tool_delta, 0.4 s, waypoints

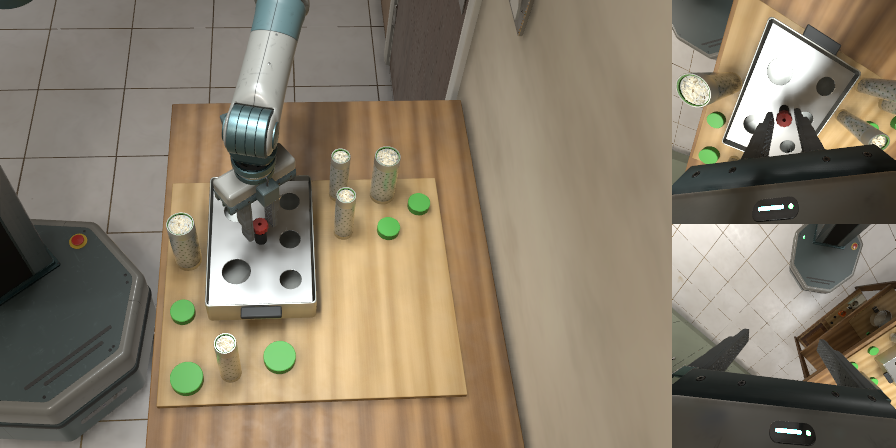R -618 931 357, 0 100 0, 73 0 68, 128. L -87 1143 714, 1 100 0, 78 0 63, 38. Base. Camera 1252, 3 85 53, 100 -4 0

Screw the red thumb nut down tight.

R500500500500500500500 L499500500500500381500 B500500500
